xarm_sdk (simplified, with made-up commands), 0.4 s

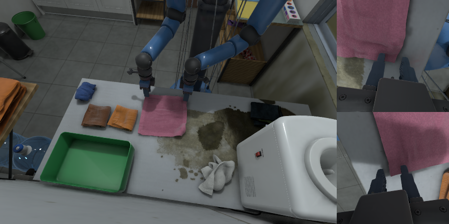R 328 -301 783, 10 0 -99, 99 0 10, 30. L 321 -75 784, 10 0 -99, -99 0 -10, 30. Base. Camera 824 -121 1540, -45 -5 -89, -15 99 2
right.set_servo_cartesian([327.8, -301.4, 782.8, 174.2, 0.0, 89.9])
right.set_gripper_position(269)
left.set_servo_cartesian([321.0, -75.0, 783.9, -174.0, -0.1, -90.1])
left.set_gripper_position(271)
base.move(0.0, 0.0, 0.0)

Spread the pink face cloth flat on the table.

right.set_servo_cartesian([327.8, -301.3, 783.0, 174.2, 0.0, 89.9])
left.set_servo_cartesian([326.9, -73.5, 787.0, -174.9, -0.5, -87.1])
base.move(0.0, 0.1, 0.0)
